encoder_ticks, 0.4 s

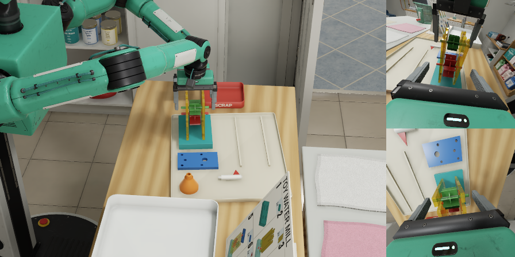R joints 109 -6 -115 76 -63 70 -30, 567 144 996, -1 0 -100, -98 -22 1, 106. L joints 58 73 -79 105 -19 42 -98, 541 254 964, 21 -94 -26, -98 -22 0, 106. Torso joints 640. Base. Camera 902 -1495 2187, -16 78 -61, 98 20 -1
3292,1979,741,2916,1332,2845,1712,106,2709,2878,1147,3245,1832,2525,930,106,640,0,0,2048

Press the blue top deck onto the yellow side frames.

3341,1999,799,2907,1359,2920,1639,106,2709,2877,1147,3244,1832,2525,930,106,640,0,0,2048
